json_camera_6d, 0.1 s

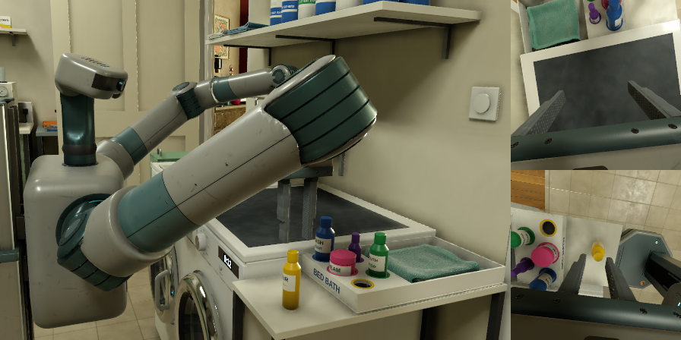R 80 127 909, -2 98 19, -92 6 -39, 40. L 140 -6 1272, 22 97 -3, -91 20 -36, 128. Base. Camera 452, 3 -98 -19
{"right": {"position": [0.080, 0.127, 0.909], "rotation": [0.394, 0.182, -0.901, -0.919, 0.058, -0.390], "gripper": 0.040}, "left": {"position": [0.140, -0.006, 1.272], "rotation": [0.341, -0.106, -0.934, -0.914, 0.196, -0.356], "gripper": 0.128}, "base": [0.000, 0.000, 0.000]}

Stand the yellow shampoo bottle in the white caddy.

{"right": {"position": [0.076, 0.128, 0.907], "rotation": [0.393, 0.180, -0.902, -0.919, 0.047, -0.391], "gripper": 0.040}, "left": {"position": [0.140, -0.006, 1.272], "rotation": [0.342, -0.106, -0.934, -0.914, 0.196, -0.356], "gripper": 0.128}, "base": [0.000, 0.000, 0.000]}
